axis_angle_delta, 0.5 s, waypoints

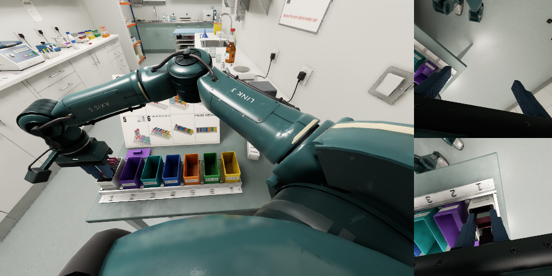R 461 90 94, 0 0 -100, 52 86 0, 25. L 300 249 277, 0 0 -100, 0 100 0, 110. Base. Head -34 45. Camera 97 -46 468, 59 -40 -70, -57 -82 0

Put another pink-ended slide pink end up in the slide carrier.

right position: 0.0 0.0 -0.3; gripper: 3.8
base: 0.0 0.0 0.0
